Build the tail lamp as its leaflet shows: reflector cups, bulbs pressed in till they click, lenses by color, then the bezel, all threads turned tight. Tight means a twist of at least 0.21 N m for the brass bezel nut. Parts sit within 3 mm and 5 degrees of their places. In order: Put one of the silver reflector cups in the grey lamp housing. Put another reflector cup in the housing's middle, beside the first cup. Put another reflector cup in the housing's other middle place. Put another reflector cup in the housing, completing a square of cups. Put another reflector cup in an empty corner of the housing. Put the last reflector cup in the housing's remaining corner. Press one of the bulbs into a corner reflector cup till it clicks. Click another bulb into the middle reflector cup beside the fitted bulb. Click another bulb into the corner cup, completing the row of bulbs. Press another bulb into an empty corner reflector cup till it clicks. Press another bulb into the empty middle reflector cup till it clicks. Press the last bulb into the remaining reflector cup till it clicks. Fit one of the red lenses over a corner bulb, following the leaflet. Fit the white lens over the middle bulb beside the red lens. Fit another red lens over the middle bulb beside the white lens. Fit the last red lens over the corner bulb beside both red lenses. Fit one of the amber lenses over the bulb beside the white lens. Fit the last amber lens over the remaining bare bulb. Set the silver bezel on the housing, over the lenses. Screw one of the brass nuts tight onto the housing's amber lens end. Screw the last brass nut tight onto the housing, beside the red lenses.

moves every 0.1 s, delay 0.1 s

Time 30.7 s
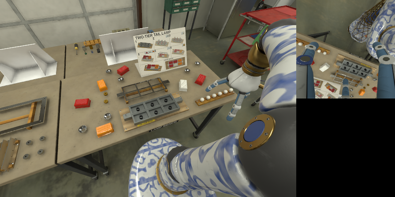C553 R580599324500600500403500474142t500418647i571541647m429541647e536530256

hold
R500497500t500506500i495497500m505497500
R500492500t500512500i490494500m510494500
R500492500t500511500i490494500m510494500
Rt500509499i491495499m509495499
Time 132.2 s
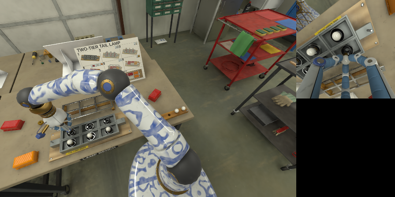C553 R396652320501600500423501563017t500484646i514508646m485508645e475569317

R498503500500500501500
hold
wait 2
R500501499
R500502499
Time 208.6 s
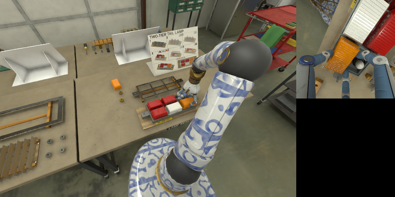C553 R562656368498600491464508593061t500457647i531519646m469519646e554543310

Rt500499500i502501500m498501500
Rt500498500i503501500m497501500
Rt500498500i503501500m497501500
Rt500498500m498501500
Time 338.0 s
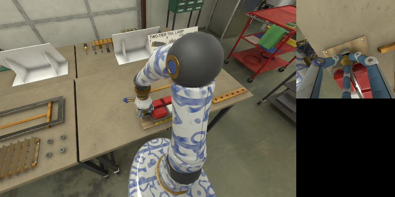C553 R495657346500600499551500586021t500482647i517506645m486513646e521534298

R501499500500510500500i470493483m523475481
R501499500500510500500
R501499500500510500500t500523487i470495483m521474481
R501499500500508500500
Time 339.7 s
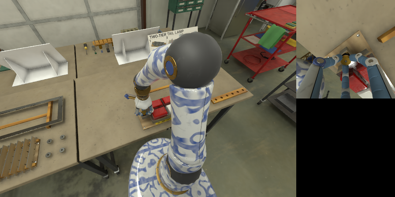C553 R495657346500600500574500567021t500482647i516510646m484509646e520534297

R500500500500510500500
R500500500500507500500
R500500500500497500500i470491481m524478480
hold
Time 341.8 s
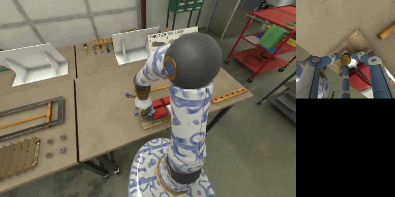C553 R495656346500600500579500562036t500474646i523513647m477513646e520534297

R500489500t500494500i505503499m495503500
R500475500t500488500i510506499m490505500
R500462500i510506500
R500456500
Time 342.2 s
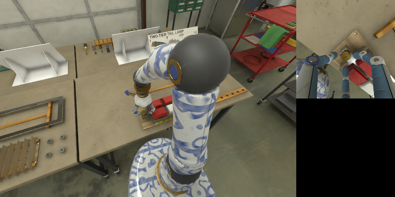C553 R495649346500600500579500562051t500466646i528516646m471517646e521532293

R500458500m497502500
R500461500
R501469500
R501475501
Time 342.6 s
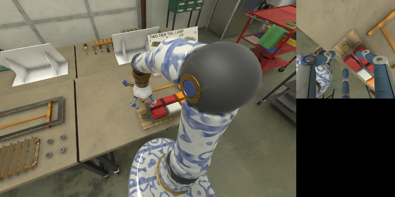C553 R495632346500600500579500562060t500462646i533519647m467519646e524530282

R500484501
R500492500
hold
R500500500
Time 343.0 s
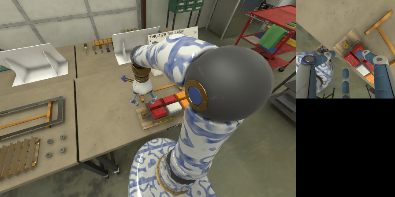C553 R495626346500600500579500562060t500462646i533519647m467519646e525529279

hold
hold
hold
hold
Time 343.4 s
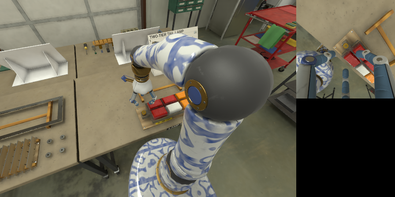C553 R495627346500600500579500562060t500462646i533519647m467519646e525529279

hold
hold
hold
hold
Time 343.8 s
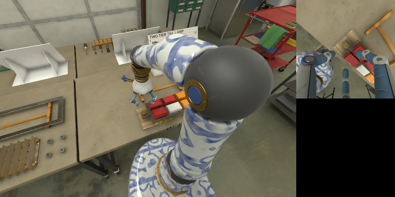C553 R495627346500600500579500562060t500462646i533519647m467519646e525529279

done
